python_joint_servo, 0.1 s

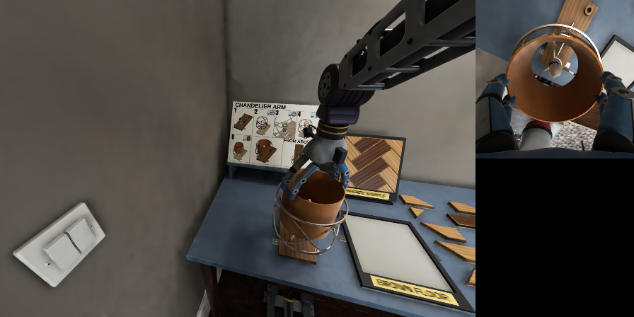R joints -13 6 116 0 58 74, 694 95 281, 0 1 -100, 47 -88 0, 126, tips 19 -78 144, 18 78 144, -18 78 144, -18 -77 144. Torso joints 416. Base. Camera 296 211 590, 83 20 -53, 23 -97 0
arm.servo_j([-0.223, 0.101, 2.017, 0.006, 1.019, 1.300])
arm.gripper.move(0.126)
arm.move_thumb(0.019, -0.078, 0.144)
arm.move_index(0.018, 0.078, 0.144)
arm.move_middle(-0.018, 0.078, 0.144)
arm.move_ring(-0.018, -0.077, 0.144)
torso.move(0.416)
base.move(0.000, 0.000, 0.000)

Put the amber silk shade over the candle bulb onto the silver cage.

arm.servo_j([-0.223, 0.116, 2.041, 0.006, 0.979, 1.300])
arm.move_thumb(0.018, -0.053, 0.151)
arm.move_index(0.019, 0.043, 0.152)
arm.move_middle(-0.017, 0.043, 0.152)
arm.move_ring(-0.017, -0.042, 0.152)
